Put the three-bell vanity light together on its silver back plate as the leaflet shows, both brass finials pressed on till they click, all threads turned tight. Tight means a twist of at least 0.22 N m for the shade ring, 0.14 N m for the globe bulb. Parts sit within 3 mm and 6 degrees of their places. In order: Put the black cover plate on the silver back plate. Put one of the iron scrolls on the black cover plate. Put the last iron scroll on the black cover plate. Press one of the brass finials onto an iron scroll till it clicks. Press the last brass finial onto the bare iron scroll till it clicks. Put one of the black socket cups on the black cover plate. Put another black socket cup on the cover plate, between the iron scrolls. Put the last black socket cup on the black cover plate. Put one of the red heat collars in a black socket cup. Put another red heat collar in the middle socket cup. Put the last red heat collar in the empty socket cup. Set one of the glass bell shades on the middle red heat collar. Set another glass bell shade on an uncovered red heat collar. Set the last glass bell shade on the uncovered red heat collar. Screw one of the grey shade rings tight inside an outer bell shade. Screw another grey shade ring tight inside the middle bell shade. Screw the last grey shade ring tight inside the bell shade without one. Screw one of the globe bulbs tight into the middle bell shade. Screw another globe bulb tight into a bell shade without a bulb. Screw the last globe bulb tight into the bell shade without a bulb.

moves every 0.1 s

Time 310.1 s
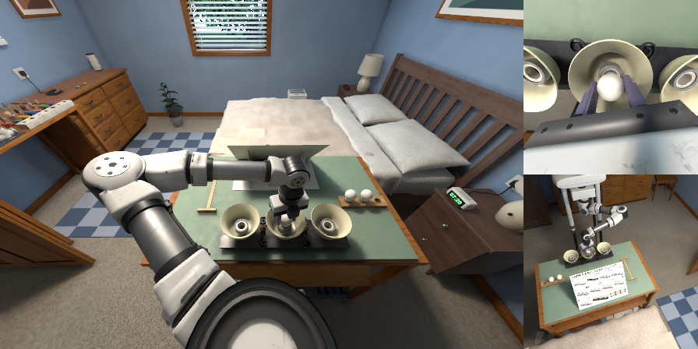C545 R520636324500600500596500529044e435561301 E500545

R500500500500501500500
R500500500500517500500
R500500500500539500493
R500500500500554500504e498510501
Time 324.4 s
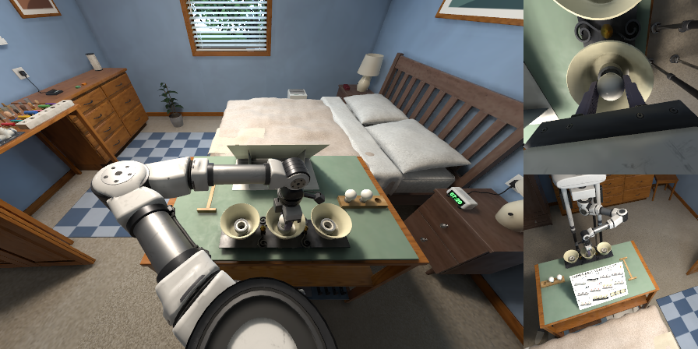C545 R520637324500600500506500400043e434567302 E500545

R499500500500556500500
R499500500500557500500e499507500
R499500500500557500500
R499500501500557500500
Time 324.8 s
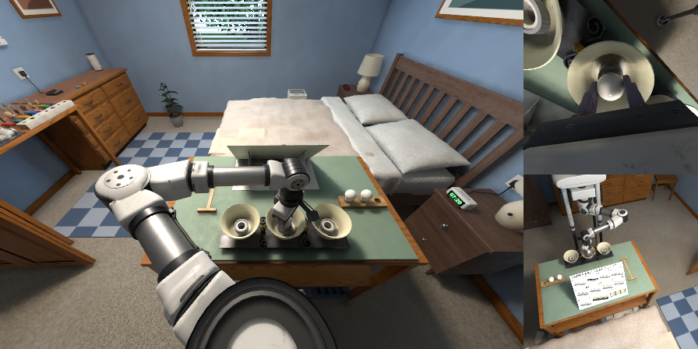C545 R520638324500600500433500426043e433570302 E500545

R499500501500556500500
R499500501500556500500
R499500501500556500500
R499500501500556500500
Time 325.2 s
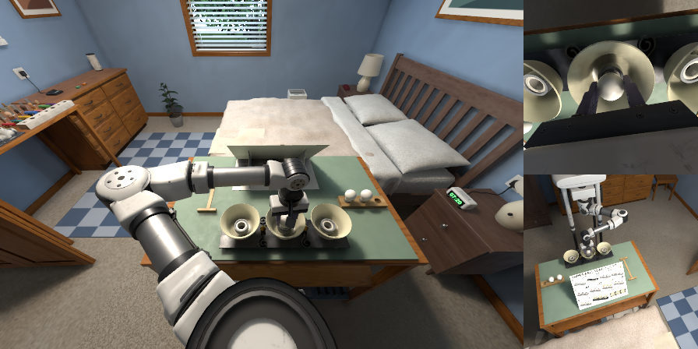C545 R520638324500600500400500496043e433571302 E500545

R500500501500549500500e499505500
R500500501500539500500
R500500501500529500500
R500500501500522500500
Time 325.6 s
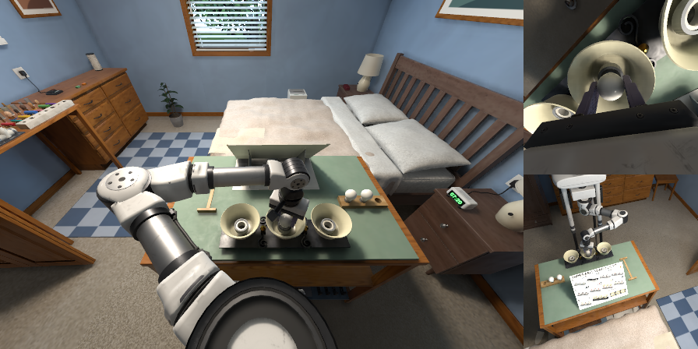C545 R520637324500600500411500546043e433572302 E500545

R500500501500517500500
R500500501500514500500
R500500501500510500500
hold
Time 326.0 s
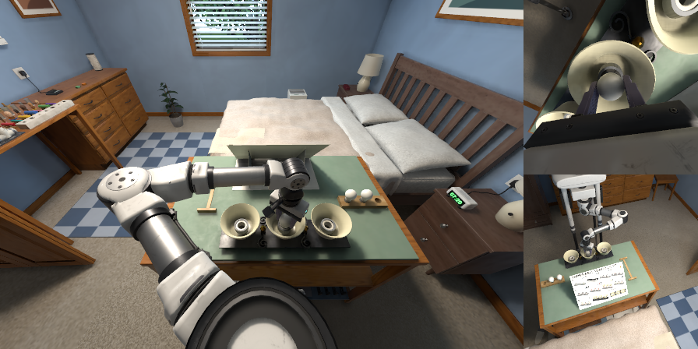C545 R520637324500600500420500560043e433572302 E500545

hold
R500500501500500500515
hold
hold
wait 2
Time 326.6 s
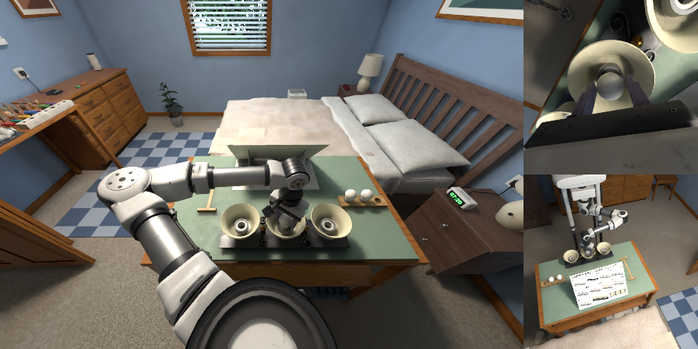C545 R520637324500600500420500560058e433572302 E500545

hold
R500499499
R500486499
R501468500
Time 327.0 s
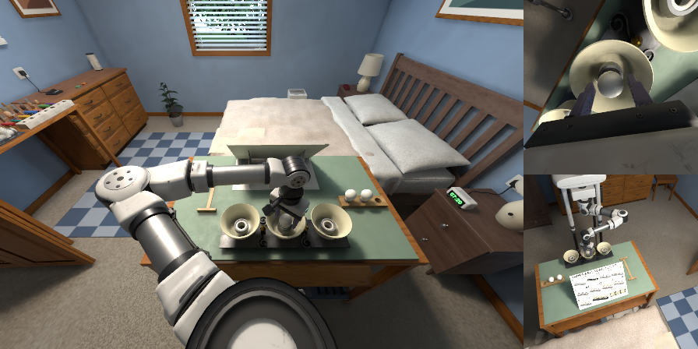C545 R520634324500600500420500560058e433571302 E500545

R515463506500489500500
R536470515500474500500
R553481521499460500500
R560489524500452500500
